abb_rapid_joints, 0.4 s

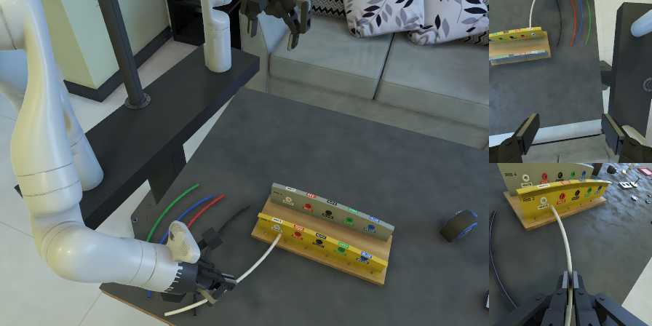R joints -22 41 12 105 -72 52 153, 597 -406 57, 47 48 -74, 86 -46 24, 5. L joints 38 31 1 47 -6 101 51, 464 -12 349, -3 -8 -100, -100 -2 4, 85. Camera 786 -621 741, -36 55 -76, 84 54 -1
T_ROB_R: MoveAbsJ [-21.7,40.6,12.0,105.1,-71.8,51.6,153.4], vmax, fine, tool0;
T_ROB_R: g_MoveTo 4.7;
T_ROB_L: MoveAbsJ [37.8,30.7,1.2,46.6,-5.6,101.4,50.7], vmax, fine, tool0;
T_ROB_L: g_MoveTo 85.4;

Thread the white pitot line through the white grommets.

T_ROB_R: MoveAbsJ [-23.2,40.4,11.5,106.9,-72.8,52.3,155.3], vmax, fine, tool0;
T_ROB_R: g_MoveTo 0.0;
